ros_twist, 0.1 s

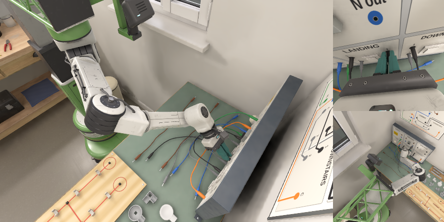R 1008 123 1006, 76 0 -65, -1 -100 0, 10. Base. Camera 994 -226 1691, -39 43 -81, 76 65 -2

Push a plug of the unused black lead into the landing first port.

twist: {linear: {x: 0.000, y: 0.000, z: 0.000}, angular: {x: 0.00, y: 0.00, z: 0.00}}
gripper: {position: 0.000}
cmd_vel: {linear: {x: 0.000, y: 0.000}, angular: {z: 0.00}}
